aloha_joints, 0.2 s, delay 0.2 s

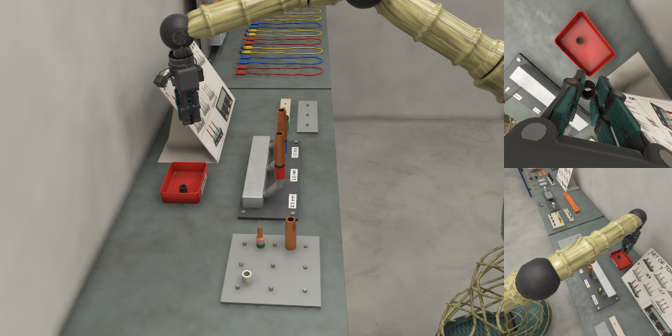R joints 125 23 31 57 -38 -79 -11, 957 -338 219, -1 0 -100, 37 -93 0, 19. Torso joints 533. Base. Camera 825 870 879, -2 -82 -58, -100 6 -5
[2.187, 0.394, 0.536, 0.987, -0.666, -1.378, -0.196, 0.17, 0.533, 0.000, 0.000, 0.000]

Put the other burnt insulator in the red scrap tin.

[2.063, 0.355, 0.528, 0.915, -0.652, -1.297, -0.082, 0.13, 0.533, 0.000, 0.000, 0.000]
